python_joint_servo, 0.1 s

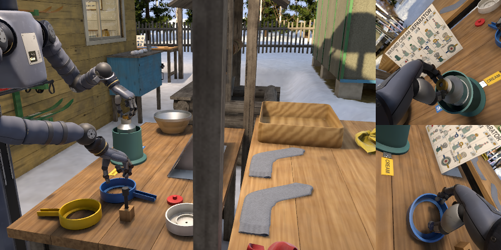R joints 20 51 -58 104 32 -37 20, 441 -193 72, 0 1 -100, 82 57 1, 53, tips 15 12 125, 24 81 125, 7 81 125, -10 40 66, -21 39 60. L joints 15 38 -36 129 21 -80 34, 434 145 218, 0 0 -100, -96 29 0, 25, tips 15 -28 124, 23 -69 125, 7 -66 125, -10 -40 64, -21 -39 58. Torso joints 811. Base. Camera 669 -1315 614, 3 96 -29, 100 -3 -1
right.servo_j([0.346, 0.896, -1.013, 1.819, 0.567, -0.651, 0.353])
right.gripper.move(0.053)
right.move_thumb(0.015, 0.012, 0.125)
right.move_index(0.024, 0.081, 0.125)
right.move_middle(0.007, 0.081, 0.125)
right.move_ring(-0.010, 0.040, 0.066)
right.move_little(-0.021, 0.039, 0.060)
left.servo_j([0.254, 0.663, -0.635, 2.245, 0.370, -1.404, 0.595])
left.gripper.move(0.025)
left.move_thumb(0.015, -0.028, 0.124)
left.move_index(0.023, -0.069, 0.125)
left.move_middle(0.007, -0.066, 0.125)
left.move_ring(-0.010, -0.040, 0.064)
left.move_little(-0.021, -0.039, 0.058)
torso.move(0.811)
base.move(0.000, 0.000, 0.000)

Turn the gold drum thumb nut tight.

right.servo_j([0.348, 0.896, -1.014, 1.816, 0.570, -0.650, 0.351])
right.gripper.move(0.054)
right.move_thumb(0.015, 0.012, 0.124)
left.servo_j([0.339, 0.795, -0.666, 2.165, 0.744, -1.182, 0.188])
left.gripper.move(0.010)
left.move_thumb(0.016, -0.038, 0.122)
left.move_index(0.023, -0.065, 0.125)
left.move_middle(0.006, -0.061, 0.124)
left.move_ring(-0.010, -0.040, 0.061)
left.move_little(-0.020, -0.040, 0.055)
